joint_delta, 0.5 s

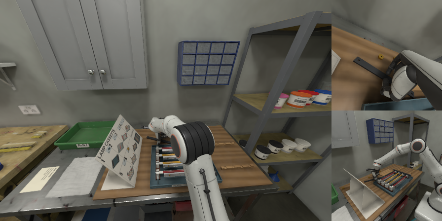R joints -16 30 92 -52 40 60, 749 130 15, 1 1 -100, 92 -40 0, 5, tips 24 46 155, 25 83 157, 9 61 94, -14 58 84, -30 58 76. Torso joints 435. Base. Head -5 28. Camera 33 150 680, 88 -7 -46, -8 -100 0

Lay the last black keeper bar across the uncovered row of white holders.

R477479452487629497495t501516493i503485493m500501496r499502497l500501498 B500500500
